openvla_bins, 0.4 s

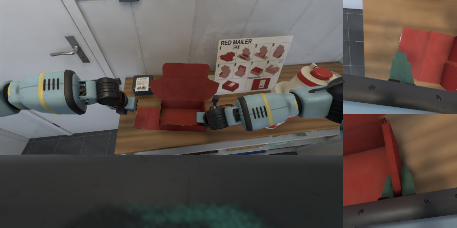R 173 16 626, 3 0 100, 100 3 -3, 9. L -202 -22 573, 1 24 97, 100 4 -2, 0. Base. Head 0 57. Camera 555, 0 -54 -84

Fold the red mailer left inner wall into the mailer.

128 128 128 128 128 129 0 113 147 164 126 128 128 0 128 128 128 128 128
